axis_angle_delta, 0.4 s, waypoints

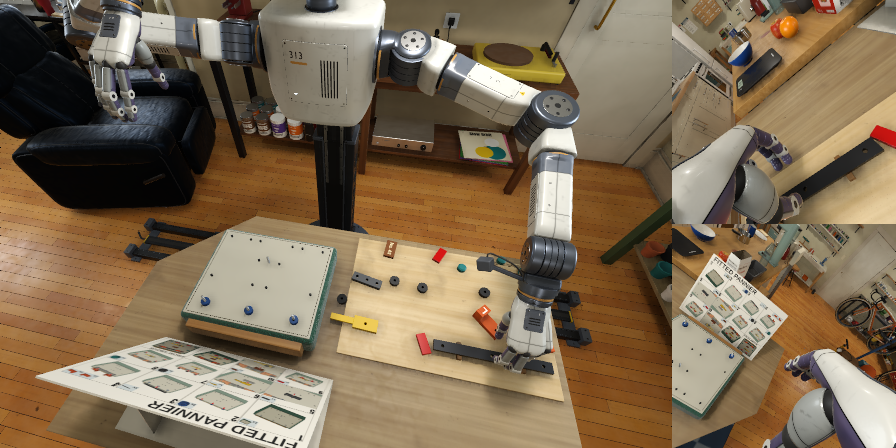R 408 -265 451, 0 0 -100, 100 0 0, 96, tips 15 -12 123, 21 106 124, 4 106 125, -13 107 122, -28 104 102. L 611 510 90, 0 0 -100, -100 0 0, 36, tips 15 -22 125, 24 -73 126, 6 -73 125, -10 -40 66, -21 -39 60. Base. Camera 889 216 772, -61 -14 -78, -21 98 -1

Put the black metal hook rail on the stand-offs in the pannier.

right position: 0.0 0.0 0.0
left position: 0.0 0.5 -5.2; rotation: 0.33 -0.61 0.72 0.2; gripper: 3.6; thumb: 0.0 -0.1 0.0; index: 0.0 0.1 0.0; middle: 0.0 0.0 0.0; ring: 0.0 0.0 0.0; little: 0.0 0.0 0.0
base: 0.0 0.0 0.0
